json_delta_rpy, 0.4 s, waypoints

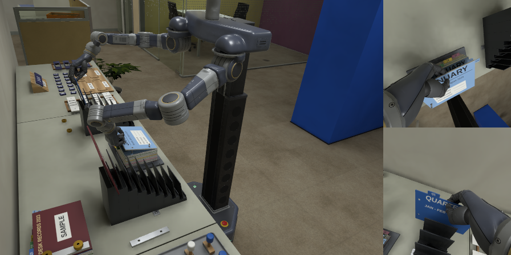R 555 -320 277, 4 38 -93, 100 -6 2, 0, tips 22 67 109, 22 75 127, 3 74 128, -10 38 59, -21 38 54. L 444 0 133, -86 -41 -31, -38 10 92, 9, tips 20 -61 114, 21 -88 127, 3 -82 128, -10 -38 59, -21 -37 55. Base. Camera 742 1070 795, -45 -74 -49, -87 48 6

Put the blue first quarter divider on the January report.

{"right": {"position": {"x": 11.1, "y": 19.1, "z": 68.0}, "rotation": {"roll": -0.5, "pitch": 0.3, "yaw": 0.4}, "thumb": {"thumb_x": 2.0, "thumb_y": 13.8, "thumb_z": -12.9}, "index": {"index_x": -0.3, "index_y": -13.1, "index_z": -1.8}, "middle": {"middle_x": 0.6, "middle_y": -11.8, "middle_z": -2.8}, "ring": {"ring_x": -0.5, "ring_y": -0.1, "ring_z": -0.6}, "little": {"little_x": 0.7, "little_y": 0.1, "little_z": -0.1}}, "left": {"position": {"x": 30.6, "y": 0.0, "z": 2.8}, "rotation": {"roll": -0.2, "pitch": -8.4, "yaw": 0.0}, "thumb": {"thumb_x": -0.1, "thumb_y": 0.0, "thumb_z": 0.0}, "index": {"index_x": -0.1, "index_y": 0.2, "index_z": 0.0}, "middle": {"middle_x": 0.1, "middle_y": 1.8, "middle_z": -0.2}, "ring": {"ring_x": 0.1, "ring_y": -0.7, "ring_z": 0.8}, "little": {"little_x": 0.6, "little_y": -0.1, "little_z": 0.1}}, "base": {"forward": -0.4, "left": 0.4, "turn_left": 0.0}}
